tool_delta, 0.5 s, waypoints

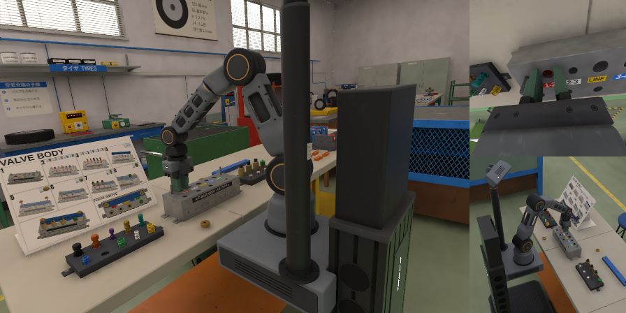R -219 322 893, -2 100 1, 66 1 75, 22. Base. Camera 1262, -2 24 97, 100 7 0

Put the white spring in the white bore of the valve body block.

R500500480500499500502 B500500501
